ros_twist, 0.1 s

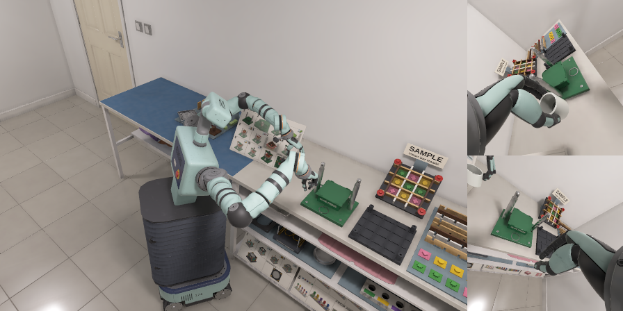R 455 -405 311, 0 1 -100, 100 9 0, 1, tips 13 29 105, 14 49 105, 5 36 62. L 548 -107 235, 0 -1 -100, -82 57 0, 36, tips 13 -13 104, 18 -62 105, 4 -60 105. Base. Camera -165 -1260 1240, 25 75 -61, 95 -30 3

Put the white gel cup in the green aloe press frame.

right_twist: {linear: {x: 0.000, y: 0.000, z: 0.000}, angular: {x: 0.00, y: 0.00, z: 0.00}}
right_gripper: {position: 0.001}
right_thumb: {thumb_x: 0.000, thumb_y: 0.000, thumb_z: 0.000}
right_index: {index_x: 0.000, index_y: 0.000, index_z: 0.000}
right_middle: {middle_x: 0.000, middle_y: 0.000, middle_z: 0.000}
left_twist: {linear: {x: 0.000, y: 0.000, z: 0.000}, angular: {x: 0.00, y: 0.00, z: 0.00}}
left_gripper: {position: 0.021}
left_thumb: {thumb_x: 0.000, thumb_y: 0.000, thumb_z: 0.000}
left_index: {index_x: -0.001, index_y: 0.013, index_z: -0.001}
left_middle: {middle_x: 0.000, middle_y: 0.000, middle_z: 0.000}
cmd_vel: {linear: {x: 0.026, y: -0.038}, angular: {z: -0.04}}
